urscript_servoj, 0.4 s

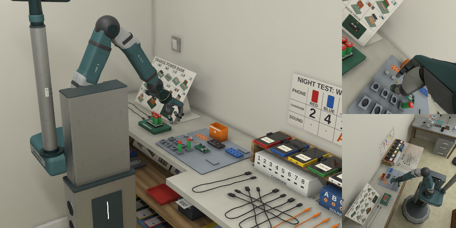R joints 90 18 130 -8 1, 76 -483 123, 1 -4 -100, -1 -100 4, 13, tips 15 27 124, 15 67 126, 6 43 74. Torso joints 665. Base. Camera -1553 620 960, 77 -51 -38, -55 -83 0
servoj([1.5702, 0.3204, 2.2684, -0.1345, 0.0111])
rq_move(220)
set_thumb([0.015, 0.027, 0.124])
set_index([0.015, 0.067, 0.126])
set_middle([0.006, 0.043, 0.074])
set_torso([0.665])
set_base([0.000, 0.000, 0.0000])

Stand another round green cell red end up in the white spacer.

servoj([1.7897, 0.3583, 2.2518, -0.1588, -0.0039])
set_thumb([0.015, 0.027, 0.125])
